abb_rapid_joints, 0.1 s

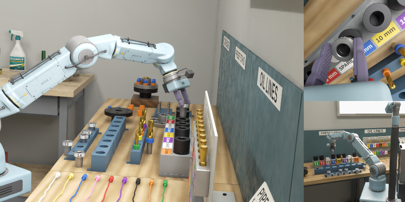R joints 38 48 16 52 -64 82 -132, 618 -434 186, 1 -50 -87, -100 -2 0, 35. Torso joints 471. Base. Camera -975 -1392 563, 81 56 -20, 58 -82 6
MoveAbsJ [37.7,48.0,15.6,52.2,-63.7,81.8,-132.3], vmax, fine, tool0;
g_MoveTo 34.6;
Set_torso [470.9];
Set_base [0.0,0.0,0.0];

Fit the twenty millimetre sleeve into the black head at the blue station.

MoveAbsJ [37.8,48.1,15.6,53.2,-63.6,80.7,-131.2], vmax, fine, tool0;
g_MoveTo 25.3;
